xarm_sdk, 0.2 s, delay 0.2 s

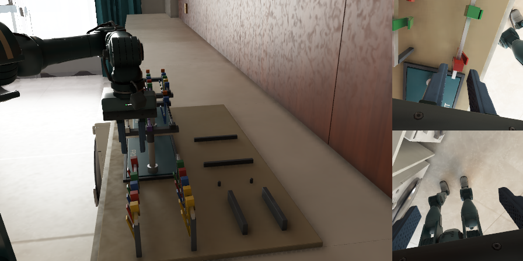R 395 -133 258, 0 0 -100, 0 -100 0, 110. L 315 358 134, -1 1 -100, -72 -70 0, 29. Base. Camera 878 -189 481, -54 75 -37, 82 58 -2
right.set_servo_cartesian([394.8, -132.9, 257.8, -180.0, 0.0, -0.1])
right.set_gripper_position(850)
left.set_servo_cartesian([314.6, 358.0, 134.0, 180.0, 0.7, -45.7])
left.set_gripper_position(220)
base.move(0.0, 0.0, 0.0)

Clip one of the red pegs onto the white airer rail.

right.set_servo_cartesian([394.9, -133.1, 257.6, -179.9, 0.0, -0.1])
left.set_servo_cartesian([315.1, 357.9, 126.8, 180.0, 0.5, -45.8])
base.move(0.1, 0.0, 0.0)
